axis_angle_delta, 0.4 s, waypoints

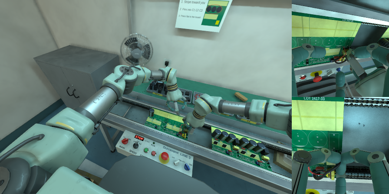R 545 -49 91, 7 3 -100, -46 -89 -6, 0, tips 0 -7 132, 5 5 133, -6 5 132. L 595 42 157, -20 -44 -88, 71 -68 18, 55, tips 0 35 136, 31 -18 137, -31 -18 137. Base. Head 22 42. Camera 105 75 684, 68 26 -68, 38 -93 3

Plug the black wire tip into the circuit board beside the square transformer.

right position: -0.1 0.0 -0.2; gripper: 3.1; thumb: 0.0 2.5 -2.3; index: -2.9 -1.8 -3.9; middle: 2.9 -1.8 -3.6
left position: 0.0 0.0 0.0; gripper: 5.5; thumb: 0.0 0.0 0.0; index: 0.0 0.0 0.0; middle: 0.0 0.0 0.0
base: 0.0 0.0 0.0
head: -0.1 0.0
